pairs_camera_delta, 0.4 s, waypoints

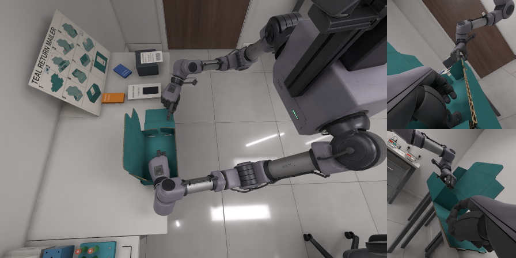R -114 -90 977, -21 74 64, -31 57 -76, 0, tips 33 78 94, 26 110 121, 5 41 64, -11 37 59, -27 36 54. L -134 142 856, -14 -3 99, 20 98 5, 25, tips 16 -29 122, 22 -69 126, 5 -70 125, -11 -40 66, -27 -38 60. Base. Camera 1667, 3 -40 -91

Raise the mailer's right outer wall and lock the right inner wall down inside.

R: position x=+50 y=-12 z=+27 rotation rx=-11.1 ry=-0.2 rz=+14.0 thumb thumb_x=+0 thumb_y=+0 thumb_z=+0 index index_x=+0 index_y=+0 index_z=+0 middle middle_x=+0 middle_y=+0 middle_z=+0 ring ring_x=+0 ring_y=+0 ring_z=+0 little little_x=+0 little_y=+0 little_z=+0 | L: position x=+3 y=+6 z=+15 rotation rx=+0.2 ry=+0.2 rz=-0.1 grip=+32 thumb thumb_x=-8 thumb_y=+32 thumb_z=+1 index index_x=+0 index_y=+1 index_z=+0 middle middle_x=+0 middle_y=+0 middle_z=+0 ring ring_x=+0 ring_y=+0 ring_z=+0 little little_x=+0 little_y=+0 little_z=+0 | base forward=+0 left=+0 turn_left=+0.0
